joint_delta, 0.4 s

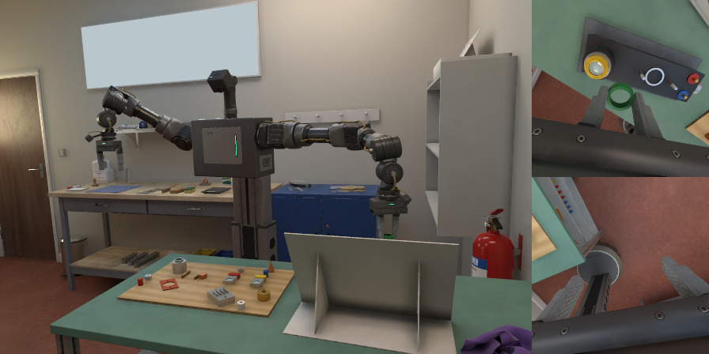R joints 141 46 -131 115 -75 30 151, 454 -365 390, 0 0 -100, 0 -100 0, 110. L joints 99 83 -112 54 -80 9 -83, 321 781 176, 0 -2 -100, 58 -82 1, 34. Torso joints 872. Base. Camera 1616 1050 557, -87 -48 -14, -48 88 -4

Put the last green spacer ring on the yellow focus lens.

R503500501500498503499500 L460417362302578667415466 T498 B500500500
